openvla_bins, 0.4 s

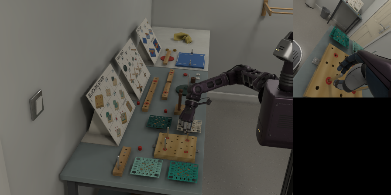R 204 161 1735, -2 89 45, -42 40 -82, 21, tips 13 23 104, 20 56 105, 6 56 105, -9 34 55, -18 33 50. Base. Camera 991, 3 -90 -44

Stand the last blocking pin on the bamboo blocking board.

104 109 98 127 156 142 65 128 128 128 128 128 128 128 128 128 128 128 128 128 128 128 128 128 128
